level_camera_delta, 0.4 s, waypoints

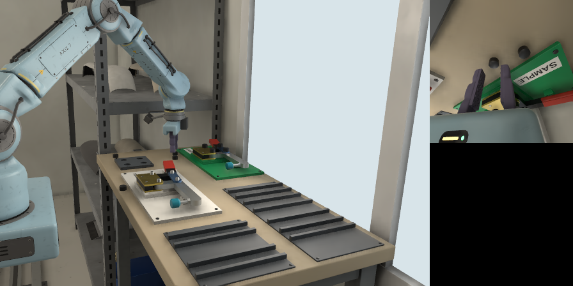R -123 319 1242, 1 100 1, 9 -1 100, 27. Base. Camera 352, 1 24 97, 100 -3 0

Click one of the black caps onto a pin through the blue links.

R504527496500500500500 B500500500
